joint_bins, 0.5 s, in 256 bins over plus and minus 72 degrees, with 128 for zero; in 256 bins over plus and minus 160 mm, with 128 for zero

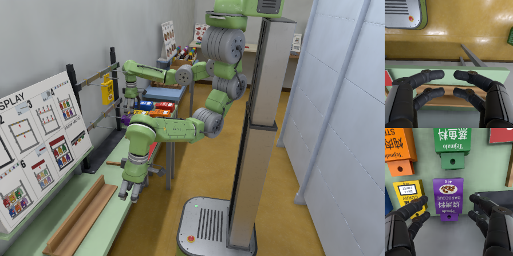R joints 3 9 47 42 41 -121 -49, 573 -219 84, 0 0 -100, 3 100 0, 80, tips 18 -48 146, 18 48 146, -18 48 147, -18 -48 146. L joints 55 -24 55 80 58 -133 -94, 322 482 112, 17 0 -99, 0 100 0, 15, tips 18 15 130, 18 -15 131, -18 -15 131, -18 16 131. Torso joints 737. Base. Camera 75 1075 698, 9 -88 -47, -99 -14 6

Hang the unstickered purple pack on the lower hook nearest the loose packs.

128 133 117 126 121 141 121 161 128 128 128 128 128 128 128 128 128 128 128 128 128 128 128 128 128 128 128 29 128 128 128 128 128 128 128 128 128 128 128 128 128 128 128 128
